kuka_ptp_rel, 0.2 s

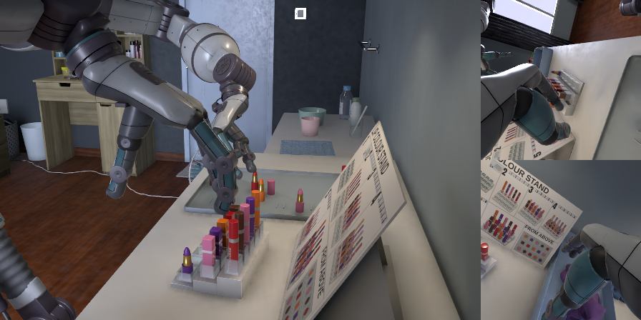R joints 106 76 -85 136 -127 72 -114, 581 -280 253, 0 0 -100, 100 0 0, 119, tips 21 -14 152, 30 130 154, 6 130 155. L joints 93 74 -92 123 110 -33 -97, 566 199 127, 53 -24 -81, 39 92 -2, 15, tips 21 -34 153, 23 -83 155, 9 -54 93. Torso joints 475. Base. Camera 793 -796 462, -22 93 -30, 97 23 0

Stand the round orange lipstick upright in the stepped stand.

R: PTP_REL {A1 -0.04, A2 -0.05, A3 -0.04, A4 -0.04, A5 -0.04, A6 -0.01, A7 0.02}
L: PTP_REL {A1 -0.36, A2 2.76, A3 1.56, A4 -5.22, A5 10.50, A6 -7.52, A7 -14.81}
L: GRIP(14.7)
